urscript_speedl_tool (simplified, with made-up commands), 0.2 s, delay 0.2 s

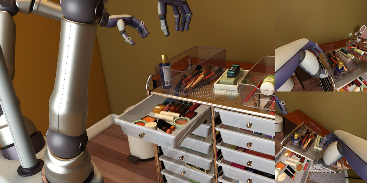R 87 260 1106, 0 100 0, 69 0 72, 51, tips 17 18 137, 26 86 138, 5 85 138, -15 86 134. L -43 330 1346, 53 79 -31, -69 20 -69, 70, tips 17 -9 137, 27 -95 138, 5 -96 138, -16 -97 134. Camera 550, -6 39 92, 99 14 0

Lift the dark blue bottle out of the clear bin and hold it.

right: speedl(in_tool([0.086, 0.073, 0.008, 0.01, 0.03, -0.26]), a=5)
right: rq_move(177)
right: set_thumb([0.000, 0.004, 0.004])
right: set_index([-0.001, -0.006, 0.004])
right: set_middle([0.000, -0.003, 0.004])
right: set_ring([0.000, 0.000, 0.000])
left: speedl(in_tool([-0.005, -0.001, 0.018, 0.00, 0.27, -0.04]), a=5)
left: rq_move(82)
left: set_thumb([0.000, 0.000, 0.000])
left: set_index([0.000, 0.000, 0.000])
left: set_middle([0.000, 0.000, 0.000])
left: set_ring([0.000, 0.000, 0.000])
